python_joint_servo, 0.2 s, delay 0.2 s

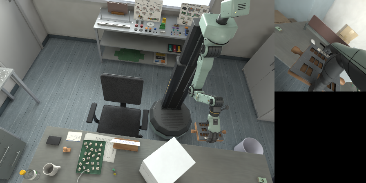R joints -4 8 133 -3 -104 3, 541 44 327, 0 0 -100, 100 0 0, 115, tips 19 -19 144, 28 133 144, 6 132 147, -16 133 143. Torso joints 747. Base. Camera 972 -558 1500, -55 4 -84, 0 100 5
arm.servo_j([-0.073, 0.138, 2.328, -0.047, -1.817, 0.051])
arm.gripper.move(0.115)
arm.move_thumb(0.019, -0.019, 0.144)
arm.move_index(0.028, 0.133, 0.144)
arm.move_middle(0.006, 0.132, 0.147)
arm.move_ring(-0.016, 0.133, 0.143)
torso.move(0.747)
base.move(0.000, 0.000, 0.000)

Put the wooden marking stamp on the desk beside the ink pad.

arm.servo_j([-0.068, 0.156, 2.346, -0.048, -1.857, 0.042])
arm.move_thumb(0.016, 0.005, 0.148)
arm.move_index(0.027, 0.115, 0.149)
arm.move_middle(0.006, 0.116, 0.149)
arm.move_ring(-0.015, 0.125, 0.145)
